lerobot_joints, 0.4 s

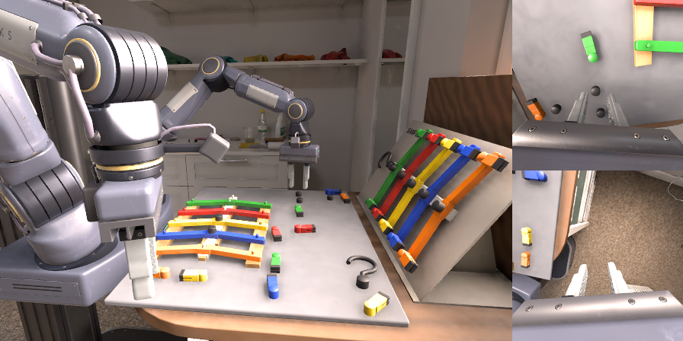R joints 33 7 10 94 -21 72 -37, 381 -428 984, 0 0 -100, 34 -94 0, 34. L joints 3 43 16 75 -33 70 -81, 563 180 894, 0 0 -100, -97 24 0, 32. Torso joints 448. Base. Camera 544 -708 1190, -12 95 -27, 99 12 -2
{"right_j1.pos": 32.9, "right_j2.pos": 7.4, "right_j3.pos": 10.3, "right_j4.pos": 94.0, "right_j5.pos": -20.8, "right_j6.pos": 71.8, "right_j7.pos": -37.4, "right_grip.pos": 31, "left_j1.pos": 2.9, "left_j2.pos": 43.4, "left_j3.pos": 16.4, "left_j4.pos": 75.0, "left_j5.pos": -32.9, "left_j6.pos": 70.0, "left_j7.pos": -80.9, "left_grip.pos": 29, "t1.pos": 447.6, "forward.pos": 0.0, "left.pos": 0.0, "turn_left.pos": 0.0}

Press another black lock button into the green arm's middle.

{"right_j1.pos": 32.9, "right_j2.pos": 7.4, "right_j3.pos": 10.3, "right_j4.pos": 94.0, "right_j5.pos": -20.8, "right_j6.pos": 71.8, "right_j7.pos": -37.3, "right_grip.pos": 31, "left_j1.pos": 3.7, "left_j2.pos": 44.4, "left_j3.pos": 16.3, "left_j4.pos": 74.0, "left_j5.pos": -33.2, "left_j6.pos": 69.7, "left_j7.pos": -82.7, "left_grip.pos": 29, "t1.pos": 447.6, "forward.pos": -0.2, "left.pos": 0.0, "turn_left.pos": 0.0}
